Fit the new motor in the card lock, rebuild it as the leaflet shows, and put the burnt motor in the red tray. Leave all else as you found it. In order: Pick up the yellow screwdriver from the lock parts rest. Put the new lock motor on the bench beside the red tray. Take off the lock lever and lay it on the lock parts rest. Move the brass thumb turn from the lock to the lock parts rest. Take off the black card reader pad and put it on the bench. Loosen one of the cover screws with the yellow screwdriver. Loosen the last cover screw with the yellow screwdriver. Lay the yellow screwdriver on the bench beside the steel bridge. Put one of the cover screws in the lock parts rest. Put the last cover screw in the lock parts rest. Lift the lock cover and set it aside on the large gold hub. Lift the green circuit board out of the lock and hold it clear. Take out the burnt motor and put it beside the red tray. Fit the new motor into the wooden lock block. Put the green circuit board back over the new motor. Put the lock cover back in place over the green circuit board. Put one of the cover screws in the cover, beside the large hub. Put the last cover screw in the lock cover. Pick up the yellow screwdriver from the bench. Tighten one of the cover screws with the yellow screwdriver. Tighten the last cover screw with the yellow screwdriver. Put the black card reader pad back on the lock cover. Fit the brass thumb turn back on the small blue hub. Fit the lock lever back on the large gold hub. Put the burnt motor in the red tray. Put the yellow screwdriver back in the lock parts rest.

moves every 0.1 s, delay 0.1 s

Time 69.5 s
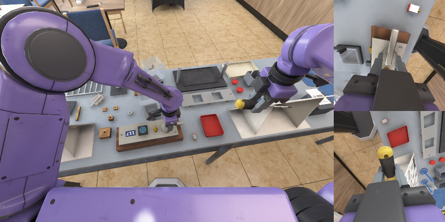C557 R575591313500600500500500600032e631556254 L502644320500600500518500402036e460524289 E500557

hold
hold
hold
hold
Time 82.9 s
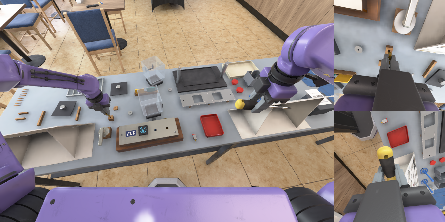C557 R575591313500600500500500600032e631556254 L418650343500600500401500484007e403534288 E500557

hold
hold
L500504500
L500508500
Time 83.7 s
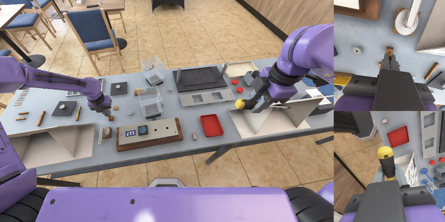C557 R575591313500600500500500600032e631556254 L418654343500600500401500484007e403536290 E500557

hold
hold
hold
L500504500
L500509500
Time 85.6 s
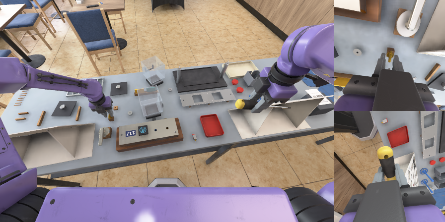C557 R575591313500600500500500600032e631556254 L421652341500600500401500484023e406532289 E500557

L555482471500499500540
L559483469500499500528
L559484468e540474495
L559484468499499499500e541476493
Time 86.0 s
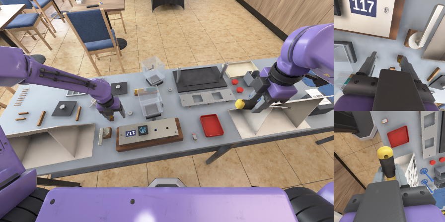C557 R575591313500600500500500600032e631556254 L438646333500600501401500483068e416523287 E500557

L559484468e541478492
L559485468e539481491
L556485470499499500500
L552488472
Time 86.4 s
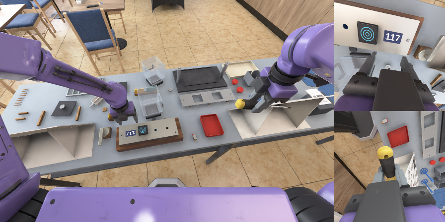C557 R575591313500600500500500600032e631556254 L457641323500600501402500482068e430516285 E500557

L539495479
L526504486
L513507493
hold
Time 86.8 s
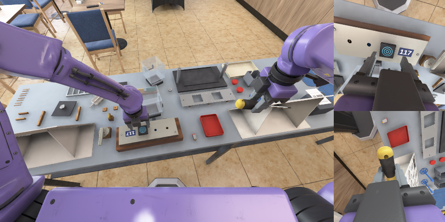C557 R575591313500600501500499600032e631556254 L469639316500600500402500481068e438514284 E500557

hold
hold
hold
L500508499
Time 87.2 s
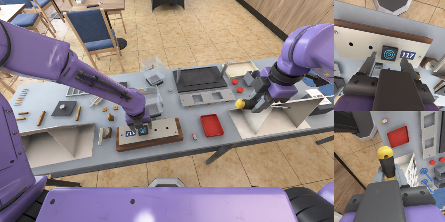C557 R575591313500600500500500600032e631556254 L471640316500600500402500481068e438515284 E500557

L500516499
L500522499
L500523500
L500516500501500500500
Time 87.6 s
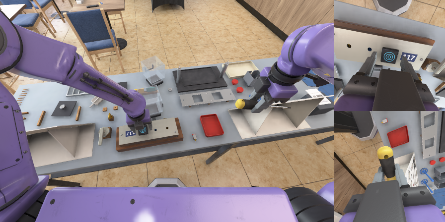C557 R575591313500600501500499600032e631556254 L471645315500600500402500482068e441518287 E500557

hold
hold
hold
hold
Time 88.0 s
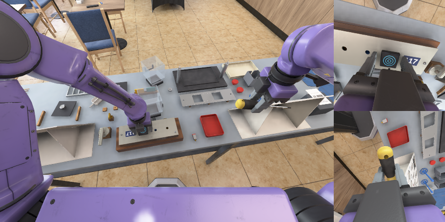C557 R575591313500600500500500600032e631556254 L471648315500600500402500482068e443519288 E500557

L500500500500500500460
L500500500500500500460
L500500500500500500460
L500500500500500499490
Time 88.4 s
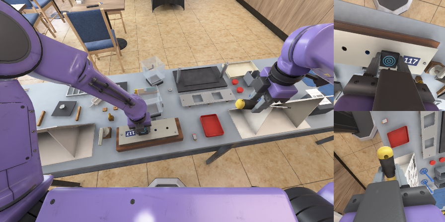C557 R575591313500600500500500600032e631556254 L471648315500600500402500482047e443519288 E500557

L500499500500500499490
L500492500500500500490
L498484501500500500500
L489477506
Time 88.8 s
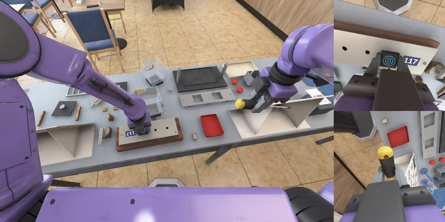C557 R575591313500600500500500600032e631556254 L471648315501600500402501482047e442518288 E500557

L477474513
L462482521
L451490529500501500500
L445497534
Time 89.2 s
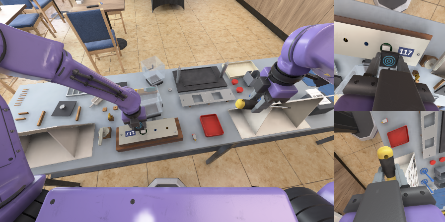C557 R575591313500600501500499600032e631556254 L463640320501600501402501482047e429516285 E500557

L443501536
L443505535500501501500
L446512532
L457525525
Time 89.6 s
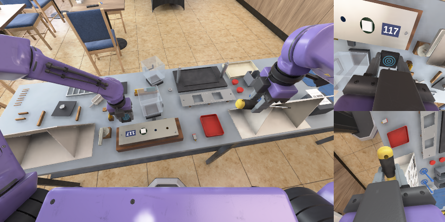C557 R575591313500600500500500600032e631556254 L448640330501600500402501483047e419519285 E500557

L469537518500501500500
L483547510
L493550505
L499545502
